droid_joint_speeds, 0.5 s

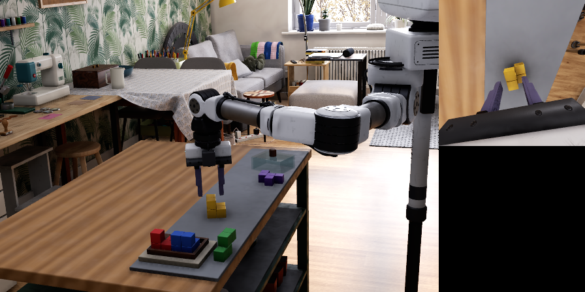R joints -61 92 87 109 -93 -93 40, 710 52 946, -1 0 -100, -100 -2 1, 42. Torso joints 658. Base. Camera 687 1490 1466, 0 -96 -27, -100 2 -4

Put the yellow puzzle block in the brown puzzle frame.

[0.00, -0.06, 0.07, 0.00, 0.08, 0.04, 0.01, 0.62, 0.000, 0.000, 0.000, 0.000]
